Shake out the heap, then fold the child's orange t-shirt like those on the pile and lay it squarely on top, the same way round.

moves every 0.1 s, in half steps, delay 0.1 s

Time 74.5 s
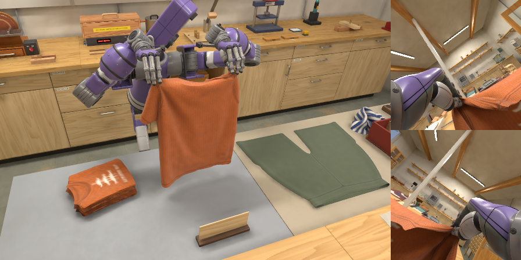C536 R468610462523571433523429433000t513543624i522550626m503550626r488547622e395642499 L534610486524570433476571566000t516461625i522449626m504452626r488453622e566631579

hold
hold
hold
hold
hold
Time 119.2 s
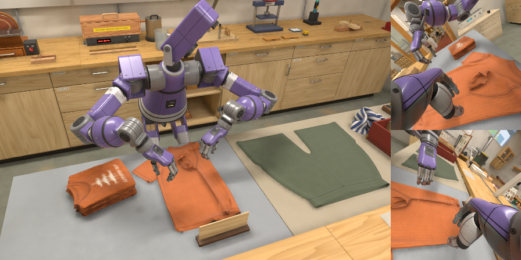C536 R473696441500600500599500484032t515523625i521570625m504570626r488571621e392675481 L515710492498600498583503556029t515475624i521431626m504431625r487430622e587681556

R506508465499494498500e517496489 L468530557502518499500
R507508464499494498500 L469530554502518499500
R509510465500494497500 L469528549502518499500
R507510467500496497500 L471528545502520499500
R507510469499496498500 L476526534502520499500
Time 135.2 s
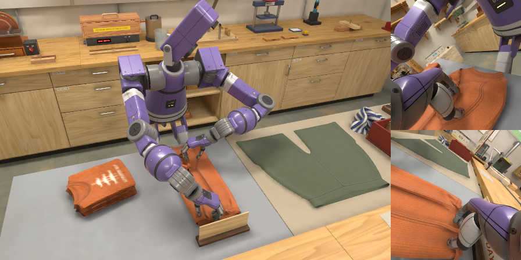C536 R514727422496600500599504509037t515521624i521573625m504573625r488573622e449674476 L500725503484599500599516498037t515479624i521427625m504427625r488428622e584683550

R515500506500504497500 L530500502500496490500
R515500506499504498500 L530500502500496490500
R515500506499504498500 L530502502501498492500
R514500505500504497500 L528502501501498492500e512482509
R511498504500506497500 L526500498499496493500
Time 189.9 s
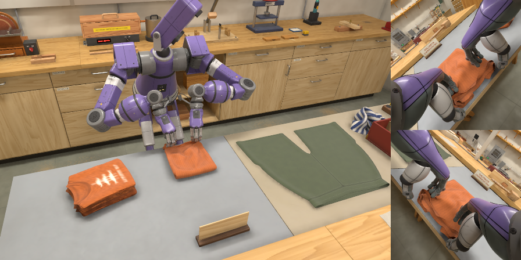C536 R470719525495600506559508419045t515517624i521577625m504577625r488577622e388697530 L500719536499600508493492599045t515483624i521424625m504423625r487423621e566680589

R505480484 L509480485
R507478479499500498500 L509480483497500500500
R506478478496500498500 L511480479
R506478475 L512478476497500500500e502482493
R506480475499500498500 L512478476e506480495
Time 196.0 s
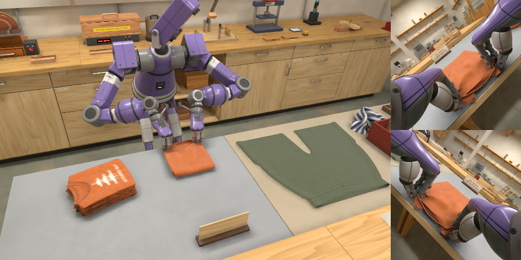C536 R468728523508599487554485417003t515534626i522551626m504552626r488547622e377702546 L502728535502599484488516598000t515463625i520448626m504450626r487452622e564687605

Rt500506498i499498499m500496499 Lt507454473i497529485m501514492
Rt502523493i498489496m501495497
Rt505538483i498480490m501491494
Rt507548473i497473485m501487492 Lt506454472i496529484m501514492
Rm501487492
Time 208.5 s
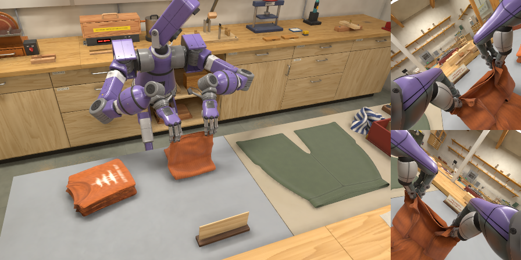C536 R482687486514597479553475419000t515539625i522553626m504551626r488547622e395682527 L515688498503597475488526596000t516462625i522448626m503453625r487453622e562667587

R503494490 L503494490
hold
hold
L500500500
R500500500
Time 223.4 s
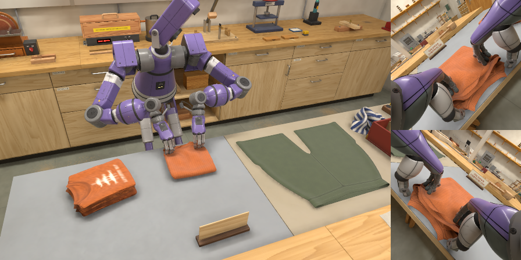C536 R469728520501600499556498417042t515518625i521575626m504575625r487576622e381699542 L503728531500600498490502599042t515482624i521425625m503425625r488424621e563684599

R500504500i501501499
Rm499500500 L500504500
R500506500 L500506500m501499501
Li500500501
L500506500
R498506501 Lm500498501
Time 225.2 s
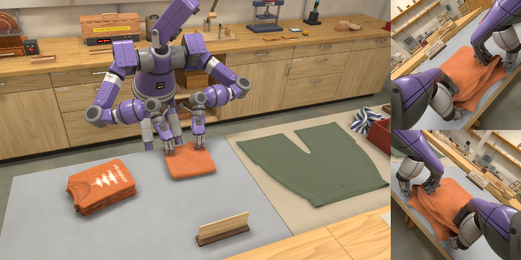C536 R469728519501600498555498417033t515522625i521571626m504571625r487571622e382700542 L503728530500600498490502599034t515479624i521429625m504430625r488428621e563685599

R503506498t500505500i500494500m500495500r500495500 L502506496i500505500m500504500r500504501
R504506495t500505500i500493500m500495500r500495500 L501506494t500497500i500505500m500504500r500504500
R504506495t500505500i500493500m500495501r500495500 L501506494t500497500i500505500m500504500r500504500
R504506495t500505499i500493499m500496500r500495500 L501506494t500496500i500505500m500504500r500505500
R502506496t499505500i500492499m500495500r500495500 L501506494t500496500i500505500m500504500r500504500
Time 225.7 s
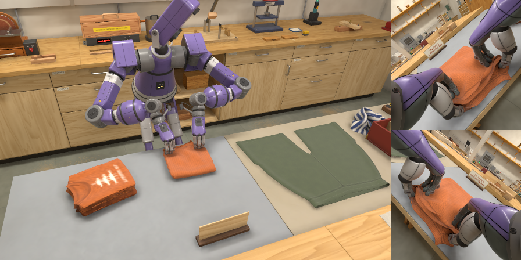C536 R470728517501600498556498417019t516529625i521563626m504563625r487563622e383699542 L503728528500600498490502599024t515475624i521436625m504436625r488434621e562685598

R503506498t499505500i500493500m500495500r500494500 L501506494t500496500i500505500m500504501r500505500
R503506498t499504500i500494500m500496500r500494500 Lt500495500i500505500m500503501r500505500
Rt500506499i500493499m500495500r500494500 Lt500495500i500505500m500504501r500505500
Rt500506500i500492499m500495500r500494500 Lt499495500i500506500m500505500r500505500
Rm500495500r500494500 Lt499494500i500506500m500505500r500505500
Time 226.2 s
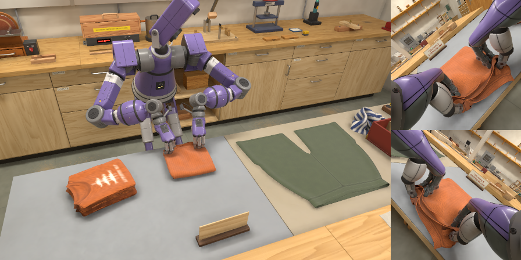C536 R471728517501600498555498417008t515534625i521555626m504558625r487555622e383699541 L503728527500600498490502599014t516471625i521442626m504441625r488441622e562684598

Rt499502499i500498499m500495500r500494500 L500506503t499493500i500507500m500506500r500505500
R500506503m500494500 Lt500492499i500508498m500506499r500505500
Rt500510497i499495498m500498499 Li500508498m500502499r500505500
Rt502528490i498486494m500495496 Lt501482494i499511496m500506497r500506500
Rt505543480i497478489m501491494 Lt503466485i498519491m501510495
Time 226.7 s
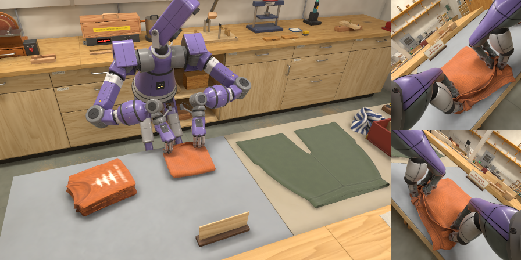C536 R471728517501600499556498417005t515532625i521550625m504553626r487548622e383699541 L503728527500600498490502599006t515468626i522448626m504445626r488450622e562684598

Rt507549473i498474486m501488493 Lt506454474i496527485m501515492
hold
R500504500 Li498528485
hold
Lt506457475
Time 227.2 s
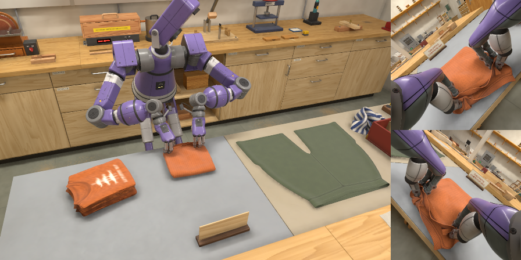C536 R471728517501600499556498417002t516536625i521551626m504554625r487548622e383699541 L503728527500600498490502599001t516464624i521448626m501448625r488453622e562684598

Li497529485
Lt506456475m504513494
hold
hold
L500506500
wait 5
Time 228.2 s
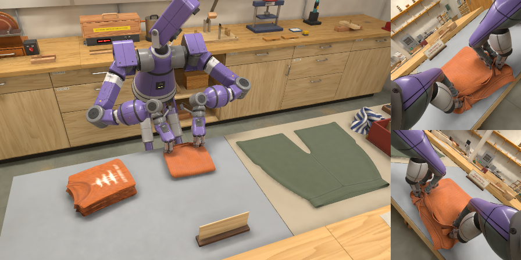C536 R471728517501600499556498417002t516536625i521551626m504554625r487548622e383699541 L503728527500600498490502599001t517463624i521448626m509448625r488453622e562684597

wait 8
R500504500
R500498500 L501500502
R499492498 L500494500
R500486497 L502488499
R500482497 L502482499
R502478499 L502480499
R502478499 L499480498
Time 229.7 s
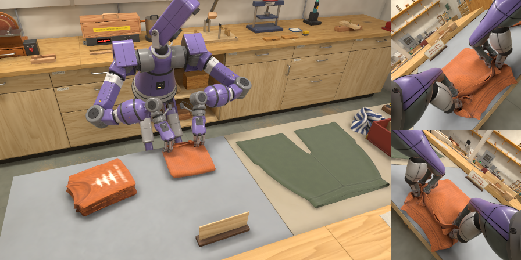C536 R471725516501600499555499417001t516536625i521552626m504554625r487548622e384698540 L504725527500600499489501599000t517463624i521448626m509448625r488453622e562683597

R502482499 L499480498
R502486499 L500484497
hold
L500498500
R499500498
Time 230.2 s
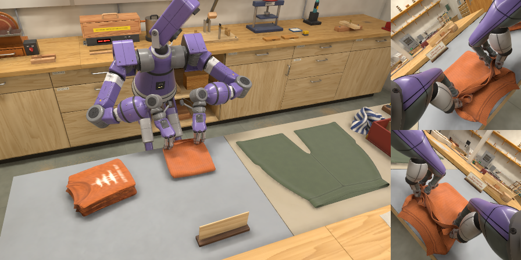C536 R471721516501600499556499417001t516536625i521552626m504554625r487548622e385697539 L504721527500600499490501599000t517463624i521448626m509448625r488453622e562682596

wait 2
R500500500
hold
R500504500 L500504500
R501510502 L500510500
R501514502 L500514500
R500516500 L500516500
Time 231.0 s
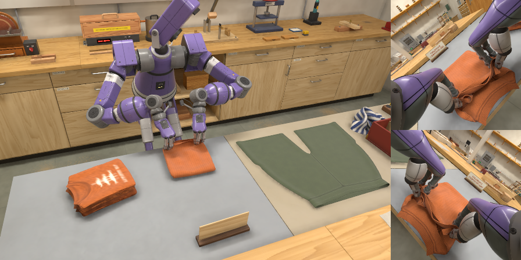C536 R471722516501600499556499417001t516536625i521552626m504554625r487548622e385698539 L504722527500600499490501599000t517463624i521448626m509448625r488453622e562683596

R498514501 L500514500
hold
hold
hold
R500498503t505540479i497476488m501491495r500502500 L500500503t504461479i497525488m496511494r499497500
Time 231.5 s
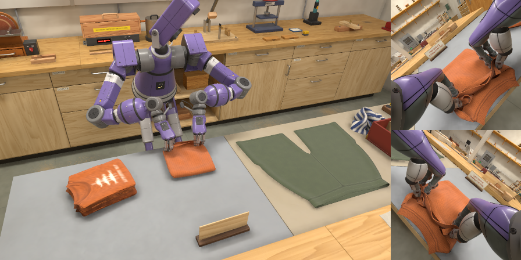C536 R471724516501600499556499417001t516536625i521552626m504554625r487548622e384698540 L504724527500600499490501599000t517463624i521448626m509448625r488453622e562683597

R498498504501500502500t501517493i499495497m500504499r499514501 L499498506502502499500t501483492i499502498m496498498r499488501
R496496505502500503500t499488499i500518500m500518500r499525501 L499496508503502500500t499512500i500481501m497482500r499470502
R498496504504500502500t499476500i499524500m500521500r500525500 L499496506504500502500t499523500i500474499m499480500r500471501
R500494503504500502500t500472500i499522498m500520500r501516499 L500494503506500501500t499529501i500475498m499481500r501482499
R499494498504500502500t500484500i500514499m500511500r501510499 L500494500t499516500i500487498m499487500r501493498
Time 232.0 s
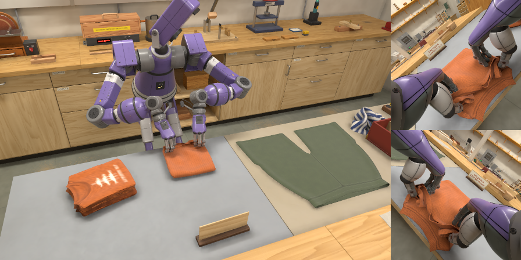C536 R471724517500600501556501417035t515522625i521571626m504573625r487573623e385698540 L504724528500600501490499600033t515477624i521427626m504430625r487424623e562683597

R502494496504500502500t500496500i500506499m500504500 L500494497504500499500t500505500i500497499m500493500
R504494495504500502500i500502500 L500494497506500501500t500499500i500501500
R504494492502500503500t500502500 L501494494
R505496491502500503500 L502496493504500502500
R505496491502500503500 L503496490
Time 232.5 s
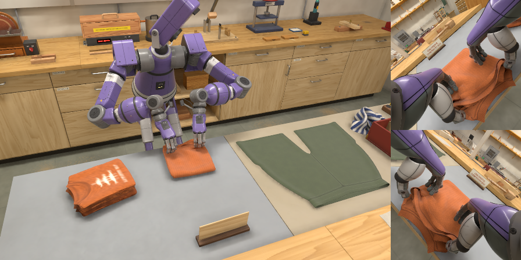C536 R471722516497600504555505417051t515514624i521580625m504580625r487580622e387697538 L504722527499600505490495599050t515486624i521421625m504420625r487420622e562682595

R505496491 L501496492503500500500
L501496494
hold
hold
hold
hold
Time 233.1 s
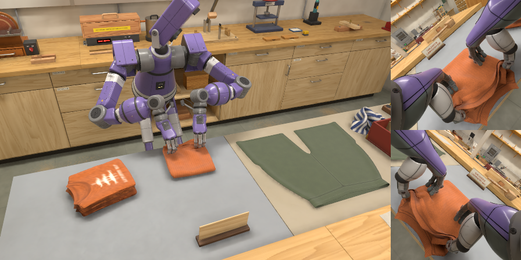C536 R472721515496600505555506417050t515514624i521580625m504580625r487580622e389696537 L504721526499600506490494599050t515486624i521421625m504420625r487420622e561681594

R500506500 L500508500
R500514500 L500514500
R499520498 L500520500
R499520498 L500520500
R502518499502500499500 L500520500e500502500
R500516500 L500518500
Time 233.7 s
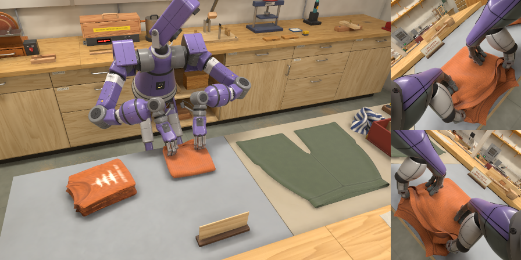C536 R472725515496600505556506417050t515514624i521580625m504580625r487580622e388698538 L504725526499600506490494599050t515486624i521421625m504420625r487420622e561683594

R500510500
L500504500
Ri501499500
hold
hold
Li500500501
Ri500499501m500499501
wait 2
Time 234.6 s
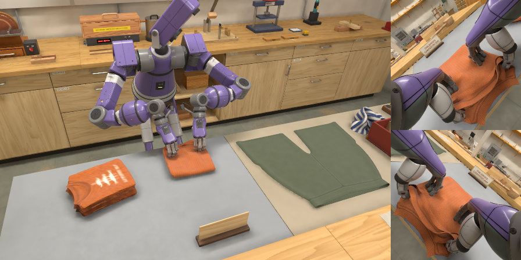C536 R472727515497600506555506417050t515514624i521579626m504579625r487580622e387699539 L504727526499600506490494599050t515486624i521421626m504420625r487420622e561683594

R500504500 L501504502
hold
Rm501500500
Ri500500499 Li499500499m500501500
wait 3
Rm500500499
R500502503 L500504503
R498504507 L498504507
R496504511m499501500 L496504511i500500501m499500501
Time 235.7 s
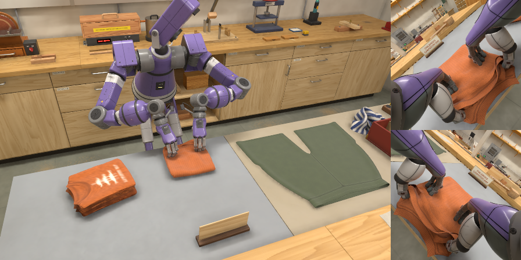C536 R472727515497600505555506417050t515514624i521579625m505579625r487580622e387699539 L504727526499600506490494599050t515486624i520420625m504421625r487420622e561683595

R496502511 L494502512
R494502512i500500501 L495502514
R494504512m500500501 L495504514i501501500m500501500
R494504515 L495504516
R494502515 L495504516
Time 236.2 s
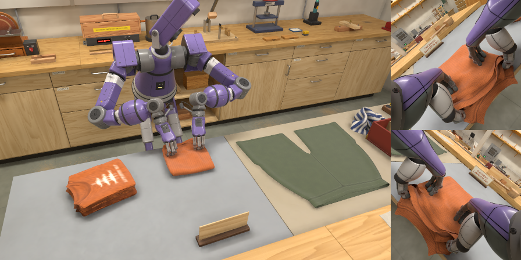C536 R471727518497600505556506417051t515514624i521580626m504580625r487580622e386700540 L502727530499600506490494599050t515486624i521420626m503420626r487420622e562684596

R493504518i500498500 L495504516
R493504518m500499500 L493502518
R493502518 L492502519m501501500
R493502518m500499500 L493504518m501501499
R493504518m500499500 L493504518
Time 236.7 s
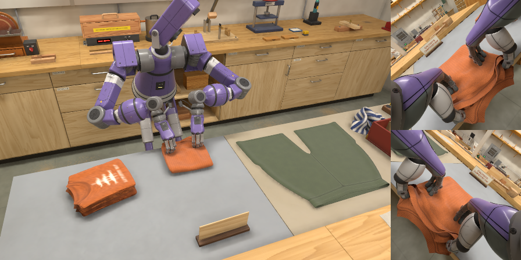C536 R469727522497600505555506417050t515514624i521580626m504580625r487580622e385700541 L501727534499600506490494599050t515486624i521421626m504421626r487420622e562684597

R493504518i500499499 L493502518
R494502515 L492502516
R494502515 L494502515i500501499
R494502515i500499500 L494502515
R494502515 L495502516
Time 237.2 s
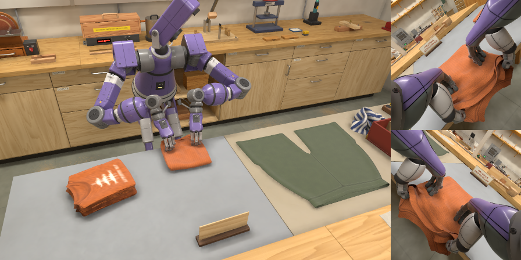C536 R468727526497600505555506417050t515514624i521579625m504579625r487580622e384701542 L500727538499600506490494599050t515486624i521421625m504421625r487420622e562685598

R494504515 L495502514i500501500
R494502512 L496502511m499500501
R496502511 L496502511
R497502510 L497502510i500501501
L499504506
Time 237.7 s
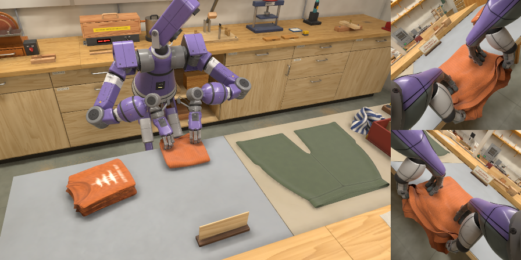C536 R466727530497600505555506417050t515514624i521579625m504579625r487580622e382702543 L498727541499600506490494599050t515486624i521421625m504421625r487420622e562686600

hold
hold
Ri500500501
hold
Li500500499m500499500
hold
hold
hold
Rm501500500 L500502500i500501500
Ri500500499 Li500501501
hold
Lm501500501
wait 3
Rm499500500
hold
Lm500500499
hold
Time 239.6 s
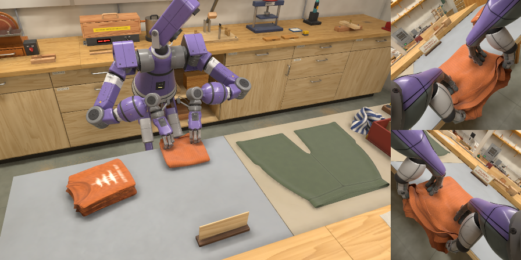C536 R466727530497600506555506417050t515514624i521579625m504579625r487580622e382702543 L498727541499600506490494599050t515486624i521421626m504421625r487420622e562686600

Ri501499501
Lm499500500
hold
hold
Lm500500501
hold
Li500500499
hold
Ri500500499
hold
hold
Rm501500500
hold
Li500501501
Ri500500501m500500501
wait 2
Li501501500
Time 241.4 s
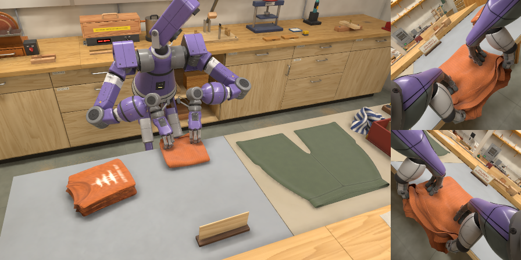C536 R466727530497600505555506417050t515514624i521579626m504579626r487580622e382702543 L498727541499600506490494599050t515486624i522421626m504421625r487420622e562686600

Lm501500500
Ri499499500
hold
Lm500499500
Rm499500500 Li500501500
hold
Ri501500499
Li499500500m499500500
hold
hold
Rm501501499
Ri500500501
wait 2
R500502500
R500502503m500500501 L500502503
R498502504 L499502506
R498502507 L498504507m501500501
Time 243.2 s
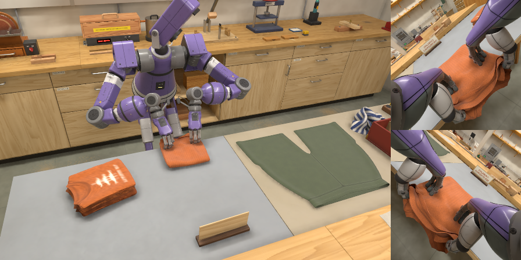C536 R466727530497600505555506417050t515514624i521580626m504580625r487580622e382702544 L498727542499600506490494599050t515486624i521420626m504420625r487420622e562686600

R498502507i500499500 L496502508i501501500
R498500507 L496500508i501501499
R498498507m500499500 L498498507
R498490507 L499490506
R498480504m499499500 L498480504
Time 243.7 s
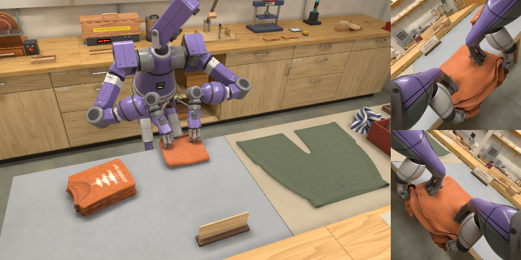C536 R465727532497600505555506417050t515514624i521580626m504580625r487580622e382702544 L498727543499600506490494599050t515486624i521421625m505420626r487420622e562686600

R501474502 L498474501
R500472500 L500472500i500500501m499500499
R500474500 L500474500
R500478500m501500500 L500478500
R500486500 L500486500
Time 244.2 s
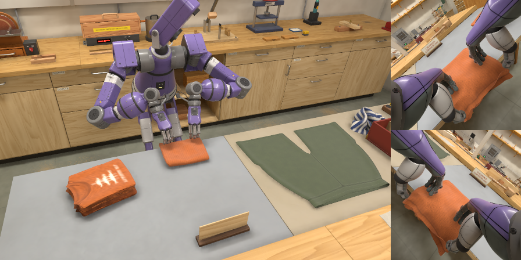C536 R465720533497600506555507417049t515514624i521579626m503579625r487580622e384700541 L497720544499600506490494599050t515486624i521421625m504421625r487420622e563684598

L500496500
hold
hold
hold
hold
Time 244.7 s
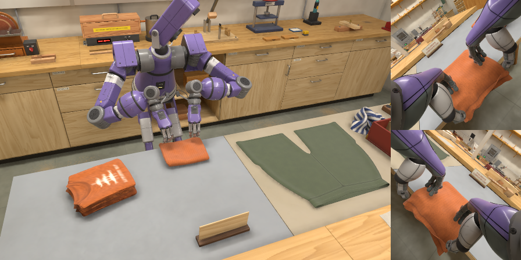C536 R465719533497600506555507417050t515514624i521579626m504579625r487580622e385700541 L497719544499600506490494599050t515486624i521421626m504420625r487420622e563683598

hold
hold
hold
B493500500
B479500500
